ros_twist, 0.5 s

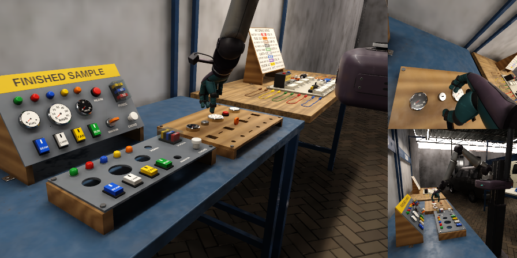R 579 -162 69, -1 0 -100, 80 -60 -1, 50, tips 15 15 124, 24 79 125, 6 79 125, -10 40 66, -21 39 59. Base. Camera 58 682 335, 53 -78 -33, -82 -57 4

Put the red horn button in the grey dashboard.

twist: {linear: {x: 0.012, y: -0.142, z: 0.000}, angular: {x: -0.01, y: -0.01, z: 0.70}}
gripper: {position: 0.049}
thumb: {thumb_x: 0.000, thumb_y: 0.000, thumb_z: 0.000}
index: {index_x: 0.000, index_y: 0.000, index_z: 0.000}
middle: {middle_x: 0.000, middle_y: 0.000, middle_z: 0.000}
ring: {ring_x: 0.000, ring_y: 0.000, ring_z: 0.000}
little: {little_x: 0.000, little_y: 0.000, little_z: 0.000}
cmd_vel: {linear: {x: 0.000, y: 0.000}, angular: {z: 0.000}}
